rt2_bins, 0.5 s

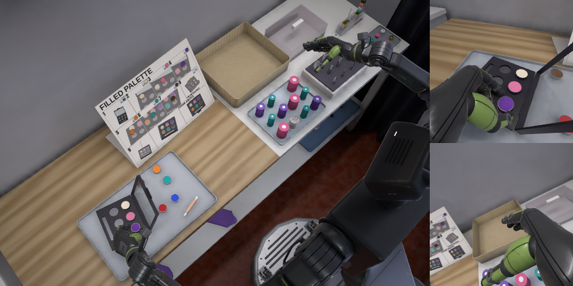R 504 -305 295, 41 75 -52, 86 -51 -7, 96, tips 15 -12 123, 21 106 124, 4 106 125, -13 107 122, -28 104 102. L 518 505 29, 33 -54 -78, -86 -52 0, 20, tips 16 -23 124, 15 -70 125, 7 -45 66, -10 -42 58, -21 -41 53. Base. Camera 72 558 1378, 33 -32 -89, -67 -74 1

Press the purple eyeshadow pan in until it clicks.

0 128 128 128 128 128 128 0 128 128 128 128 128 128 128 128 128 128 128 128 128 128 128 128 127 137 128 128 128 218 128 125 128 128 131 128 127 129 135 128 130 134 128 130 134 128 128 128
